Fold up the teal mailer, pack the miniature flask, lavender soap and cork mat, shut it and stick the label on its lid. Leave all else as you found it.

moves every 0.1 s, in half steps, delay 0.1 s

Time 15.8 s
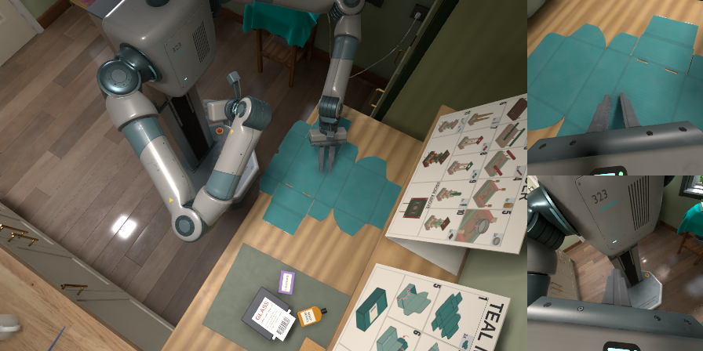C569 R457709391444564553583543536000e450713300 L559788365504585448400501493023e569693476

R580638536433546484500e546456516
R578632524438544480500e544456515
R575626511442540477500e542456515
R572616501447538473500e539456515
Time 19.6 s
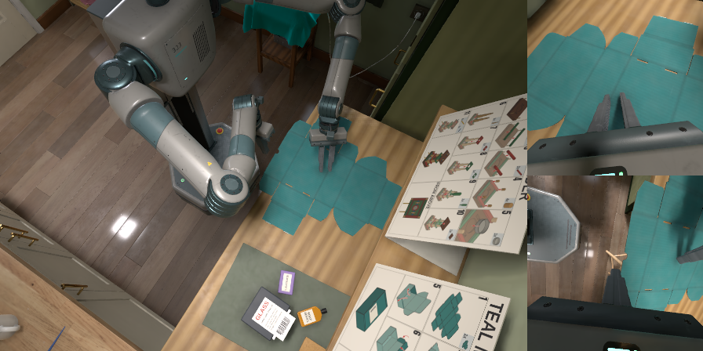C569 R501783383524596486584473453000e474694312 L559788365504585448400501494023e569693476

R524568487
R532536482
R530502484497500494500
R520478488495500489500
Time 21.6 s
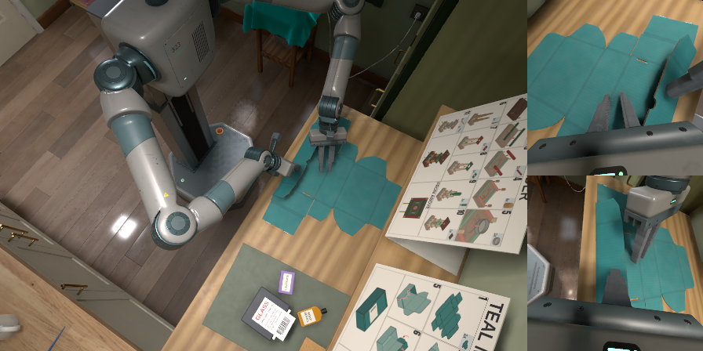C569 R533781365557579522571466439000e441699291 L559788365504585448400501493022e569693476

hold
hold
hold
hold
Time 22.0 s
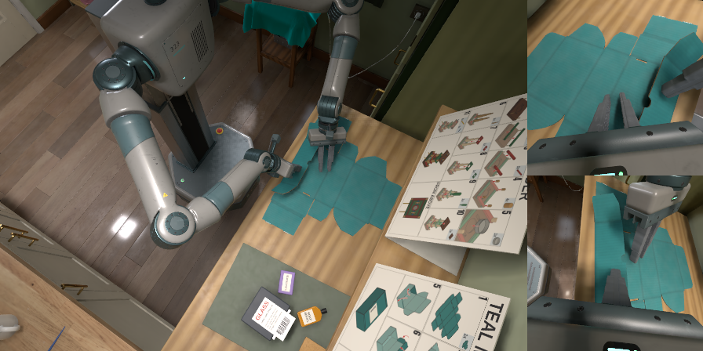C569 R533782365558579522571465439000e441700291 L559788365504585448400501493022e569693475

hold
R496532500
R492502503503498510500e516472502
R481468506506496513500
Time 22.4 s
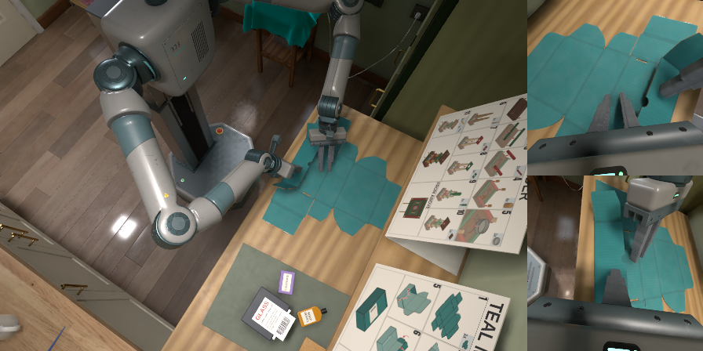C569 R534783365558579521571465439000e441701292 L559788365504585448400501493022e569693476

R462440512512492514500
R446424516520490515500
R431428518526484515500
R425438521530480518500
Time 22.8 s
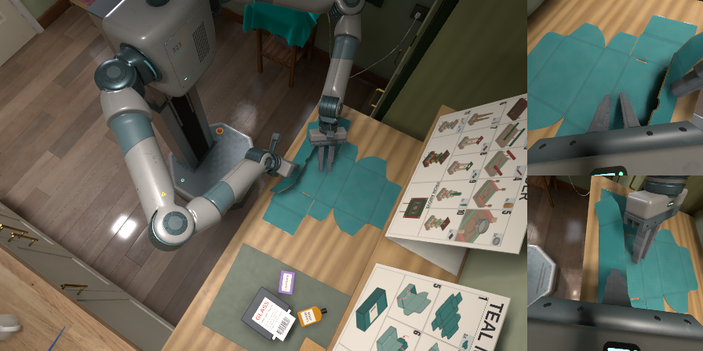C569 R528775366551581529575474440000e438689289 L559788365504585448400500493022e569693476

R429450520530478520500e469414486 Le497510490
R444458515528480519510e481428492 Le497510490
R471470503522484517508e490454497 Le497510490
R497482490517488512535e496486500 Le497510490
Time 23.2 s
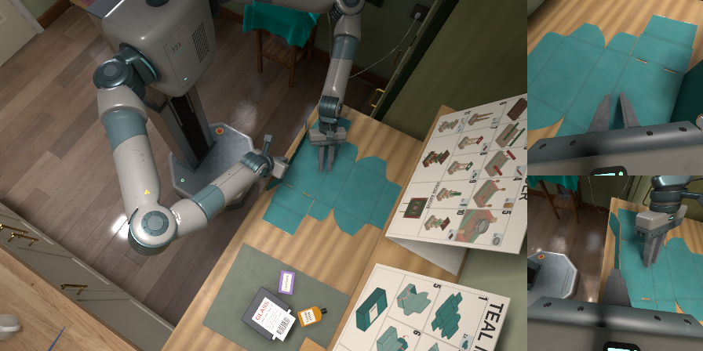C569 R518768369539580547584491446010e433678286 L559788365504585448400501493022e569693476

R514492482513490508500e498512500
R521494478511492505540
R516496486508494503528
hold
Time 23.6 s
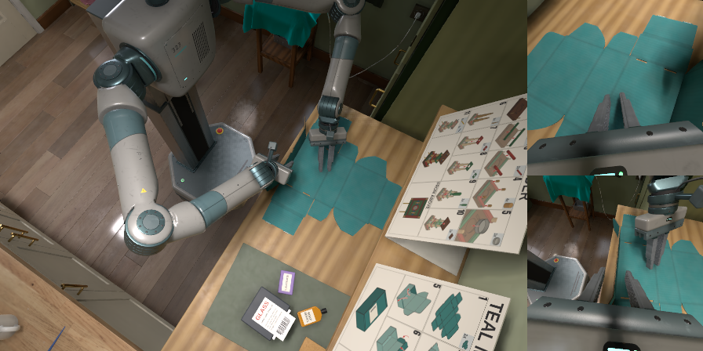C569 R519766366533578554586498450047e433678286 L559788365504585448400501494022e569693476

hold
R500500500
hold
hold
R500500502
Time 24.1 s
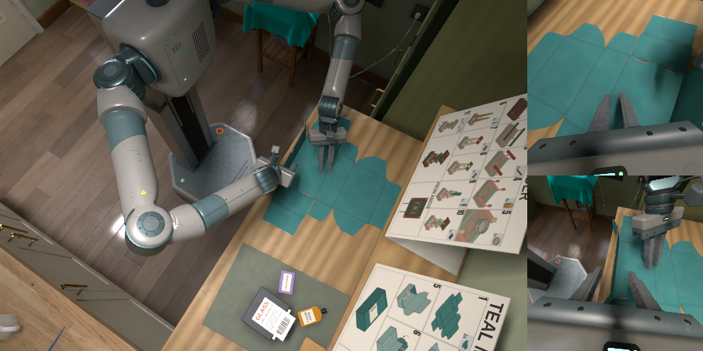C569 R520766365532577556587500451063e433680286 L559788365504585448400501494022e569693476

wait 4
R502500502
hold
hold
R501524512
R502548520500500500495
R505568527
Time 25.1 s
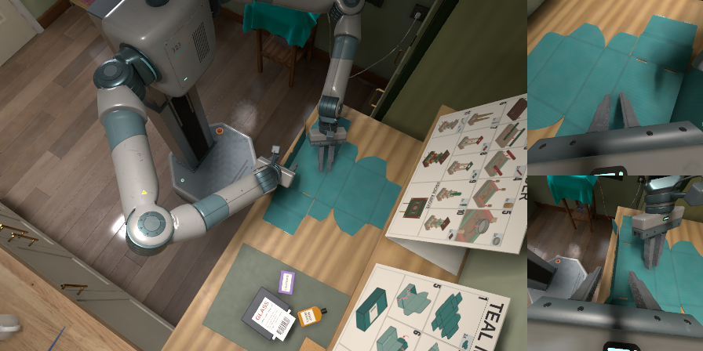C569 R520768366532577556587500451063e434682287 L559788365504585448400501494022e569693476

R511574524502500500484
R520576519
R525572511
R521552507
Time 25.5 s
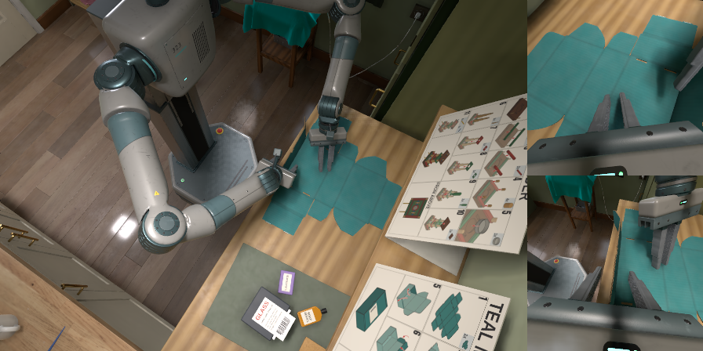C569 R522779369531576556587500451059e438687288 L559788365504585448400501494022e569693476

hold
hold
R500502500498500500460
R500500500498500500460
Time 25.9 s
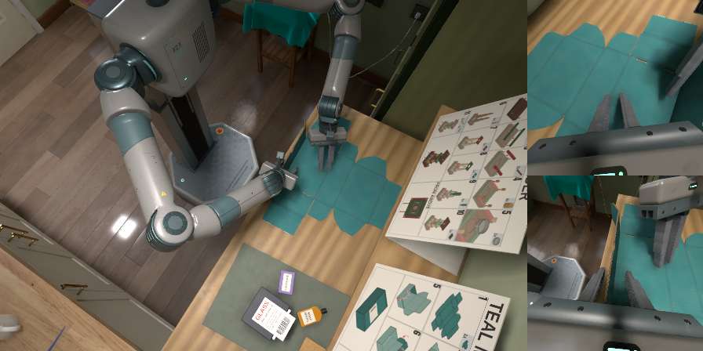C569 R524784369531576556587500451018e441692290 L559788365504585448400501494022e569693476

R500500500500500500482
hold
hold
R500500502500500500500
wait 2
L497520508
L511494493
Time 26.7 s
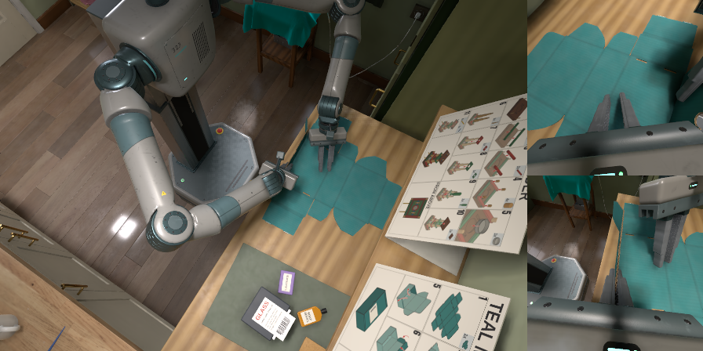C569 R524784369531577556587500451002e441692290 L559788365504585448400501494022e569693476

Re508496503 L524464485504500502520
R491500507 L527450511496508502500
R482500514500502500500 L516444552486518502518e510468582
R471500521 L502454599478526501500e510476636
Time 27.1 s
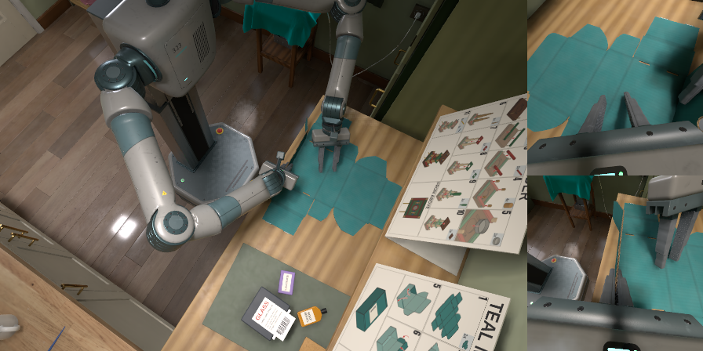C569 R524784369531577556587500451002e441690290 L562784365502586449400499495056e570688479

R467500526 L493462622473530503518e503480656
R469500526500502502500 L491464624471530503500e494488650
R471500523 L494468618473530503518e484498647
R472500519500502500500 L495472608473528503500e474528646
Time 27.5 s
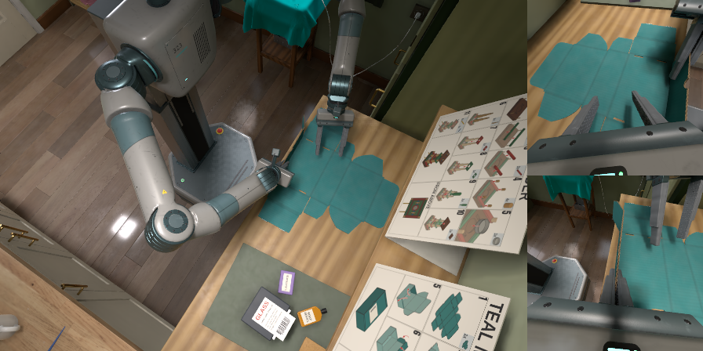C569 R520784373532577555586500450003e441688290 L562777383492578438401499511092e570686503

R472500517500502500500 L496476602475528505500e460568650
R470500518 L498482598475530505511e446604645
R467500522502502502500e488512497 L504486597473532507500e438614627
R469500522e486518496 L511496592473534509511e442602598
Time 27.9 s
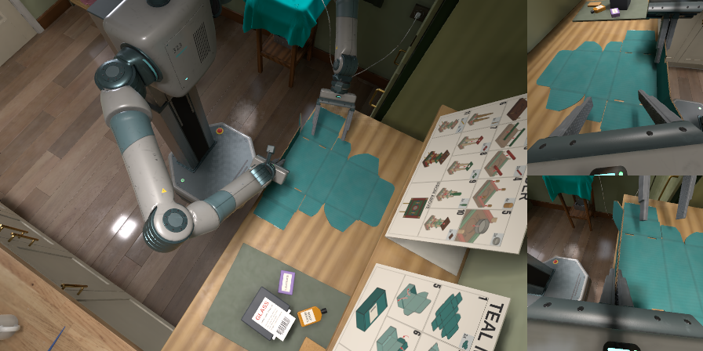C569 R516784375533577555586500449003e440687289 L562774399480569430403499526108e563697527

R469500520500502500500e486518496 L516504585471534511500
R469500520500502500500 L519508575468534512510
R467500520 L522512571468534512500
R472500517502502500500 L519508557473528511500
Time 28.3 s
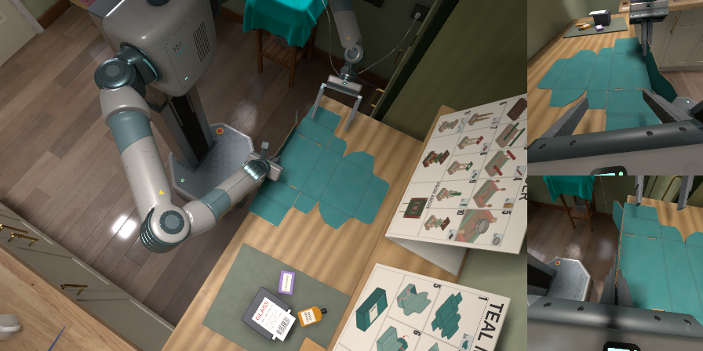C569 R511784378534577554585500448002e437690288 L565775412463556426410498544128e556710536

R480500512 L512504538481518506500
hold
hold
hold
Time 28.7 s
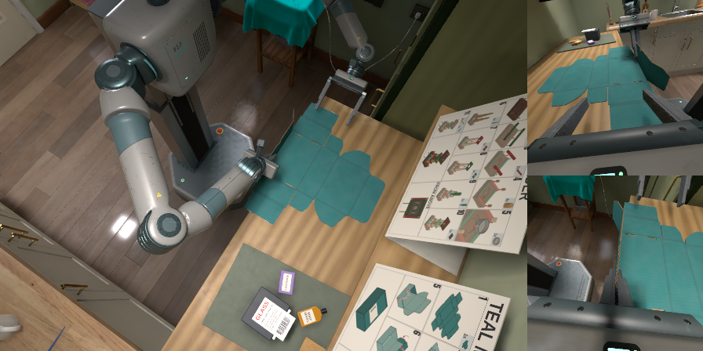C569 R509784380534577554585500447002e436691288 L567776419454547425415500552128e554714536

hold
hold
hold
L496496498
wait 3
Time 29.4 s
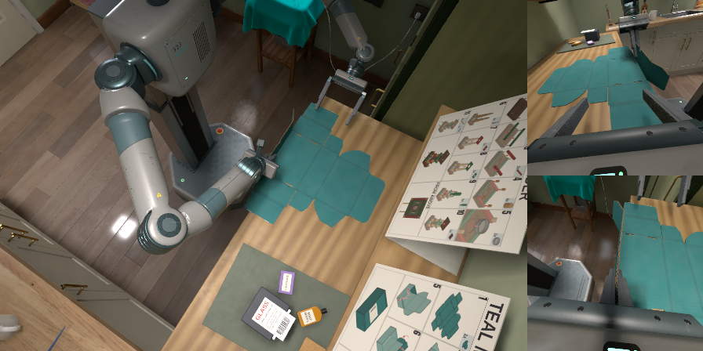C569 R509784380534577554585500447002e436691288 L567776418454547425415500553128e554714536

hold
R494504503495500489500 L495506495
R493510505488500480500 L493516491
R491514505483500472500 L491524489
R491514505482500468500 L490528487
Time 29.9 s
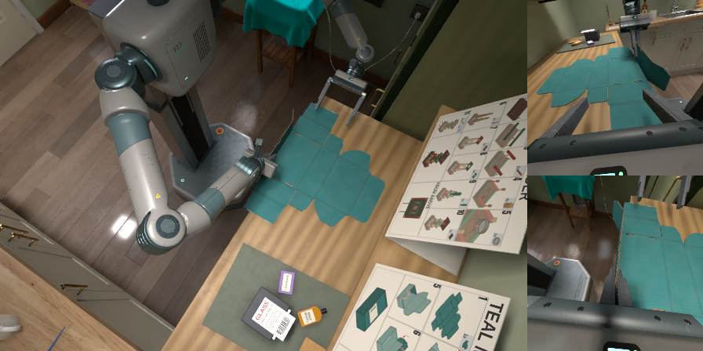C569 R508785380538577551585493447003e432697287 L567777418454547425415500552128e554715535

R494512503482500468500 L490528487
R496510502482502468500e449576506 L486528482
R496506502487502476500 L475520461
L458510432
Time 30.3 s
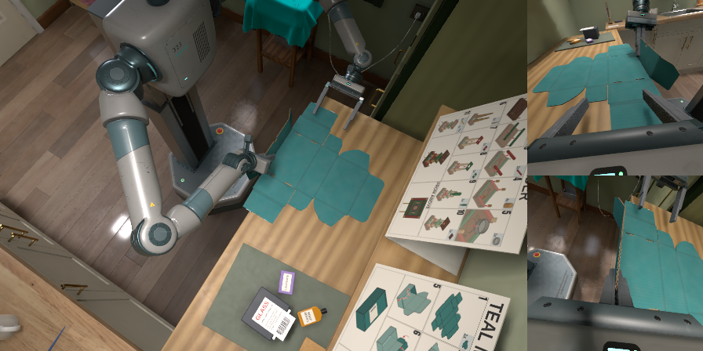C569 R508787381549575545583476449003e425707288 L566781416454547425415500553128e554717533

L445502409
L438498400e519514440
L436498398e520514434
R498500500 L439498402e518512434
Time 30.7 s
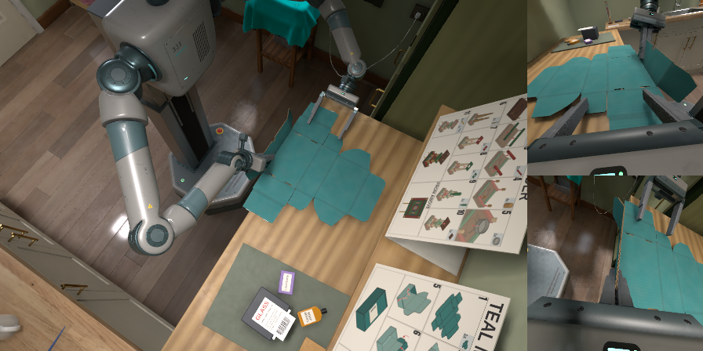C569 R507787381554573542581469449003e422711288 L559783404453547425415500553128e556720526

R500496500507500509500 L458502428e513512445
R502494498514500520500 L479504455500500500487
R502490498519500528500 L498508480
R504488498520500531500 L509510491500500500488
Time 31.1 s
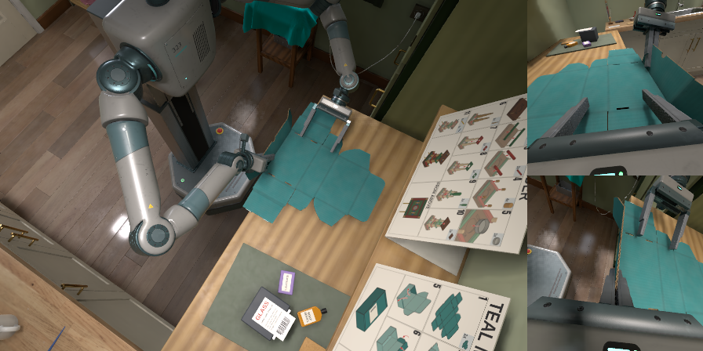C569 R507787381551574544582474449003e424708288 L551783391453547425415500553114e558722518

R504484498520500533500 L511512493
R504482497518500530500 L511510493498500500488
R504484497513500522500e550430506 L509508495
L509504495500500500474
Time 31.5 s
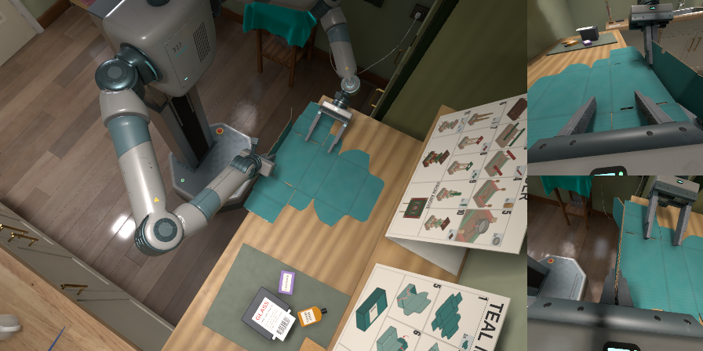C569 R508785380538577552585494447003e433695288 L553785389453547425415500553090e558723515

L506502497
L507500495500500498474
L505500495
L507498495500500500463
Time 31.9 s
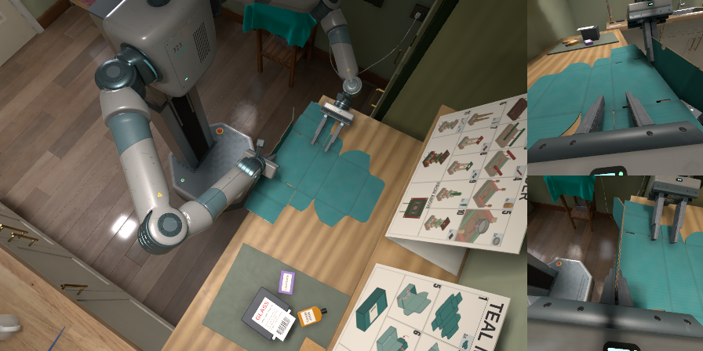C569 R509784380534577554585500447003e437690288 L554786389453547425415500553037e558724514

L504500497500500500500
L502500498
hold
hold
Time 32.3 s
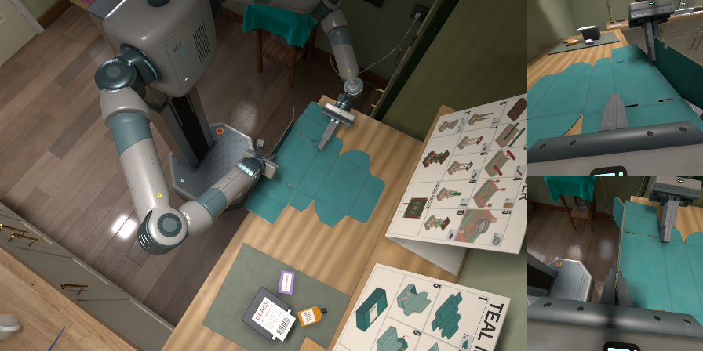C569 R509784380534577555585500447003e436690288 L556786388453547425415500553000e558724513

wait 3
R496498503 L498498502
R494496503
hold
L498498502
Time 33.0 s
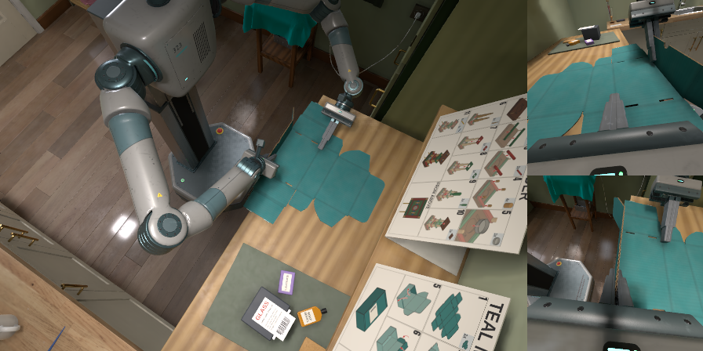C569 R508784380534577554585500447003e436690288 L556786388453547425415500553000e558725513

R498498502
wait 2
R498500502 L503484529500500500532
R498504502 L509470556500500500540
R498506502 L515464576500500500540
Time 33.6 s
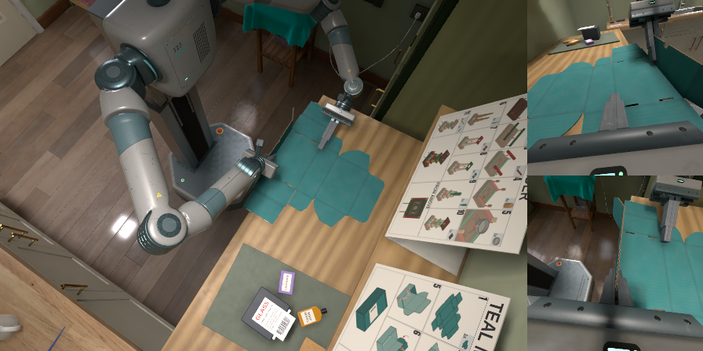C569 R508784380534577554585500447003e436690288 L556786388453547425415500553012e558724514

R498506502 L518468581500500500540
R498506502 L522480581500500500540
R498506502 L526488582500502500540e490480547
R496508502 L535496593500502500536
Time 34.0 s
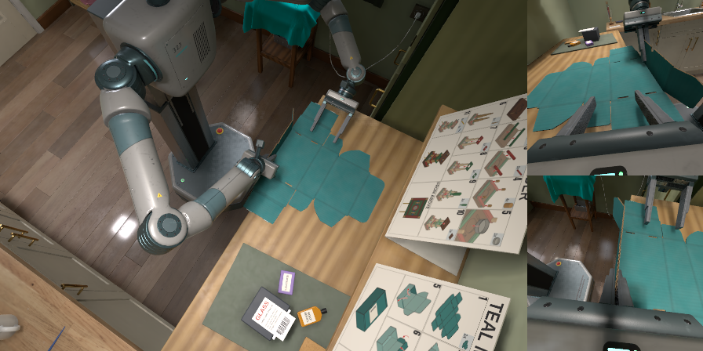C569 R508785380534577554585500447003e436691288 L559781401454547425415500552092e557720524

R496508502 L541500596
R496510503495500491500 L531504576
R496510503488500480500 L517506542
R494512503485500472500 L502506514
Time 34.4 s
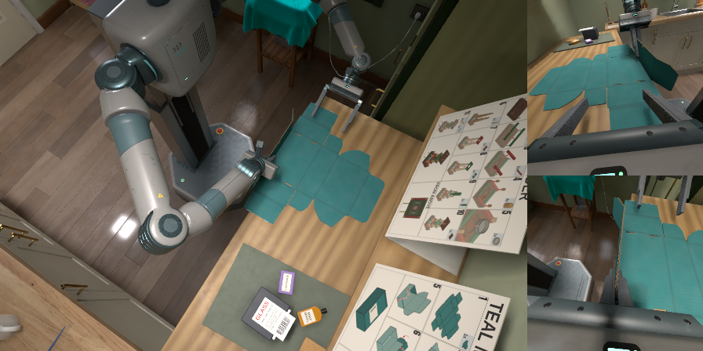C569 R508786380534577554585499447003e436693288 L565781415453547425415500553128e555717533

R494514501482500468500 L498506500
R494514501482502468500 L497506496
R496512502484502468500e449576508 L497506496
R496508502489502476500e465550506 L496504498
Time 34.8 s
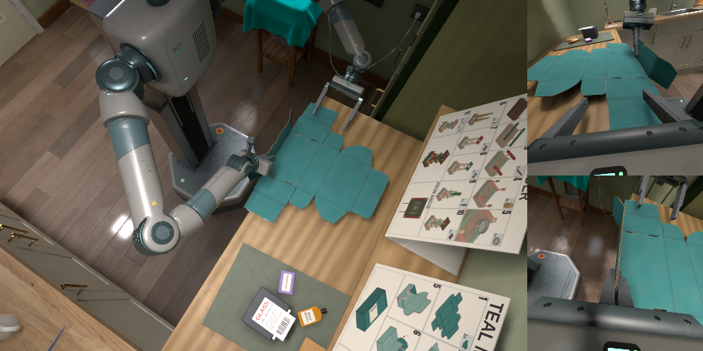C569 R508788380546576546584480449003e427706288 L565783416453547425415500553128e554718533

Re481526504
hold
hold
hold
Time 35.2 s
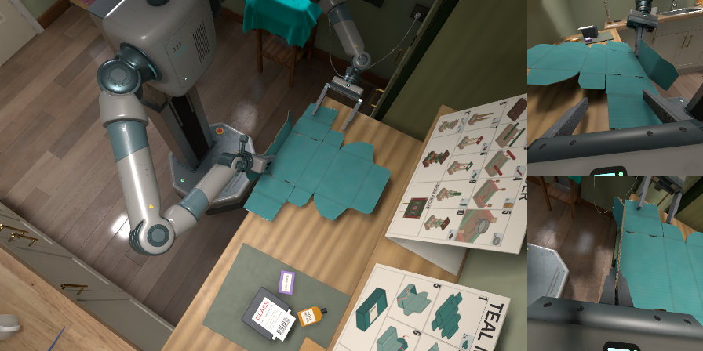C569 R508789380554573542581469450003e423712289 L565783416453547425415500553128e554719533

hold
L483500476
L468502452
L454500430
L451500424
